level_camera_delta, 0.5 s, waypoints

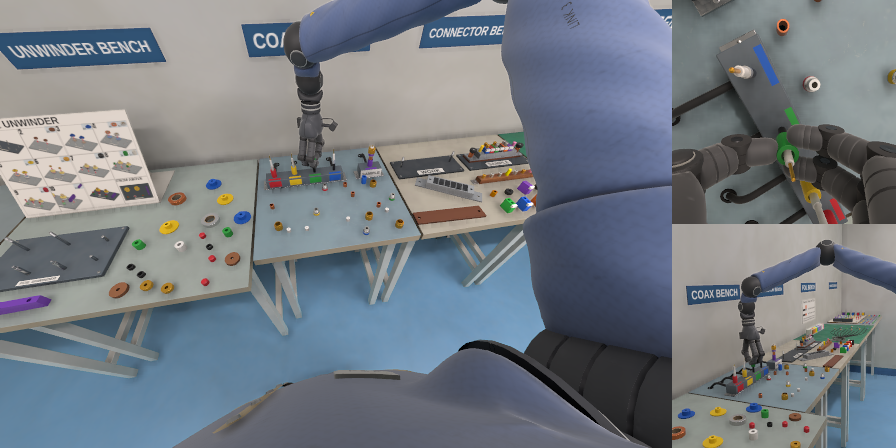R -83 487 702, -2 100 -9, -33 -10 -94, 4, tips 0 -16 158, 15 12 160, -15 10 159. Base. Camera 567, 0 77 64, 100 0 0

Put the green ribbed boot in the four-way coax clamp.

R500534500500500500496t500511494i500490494m500491495 B500500500
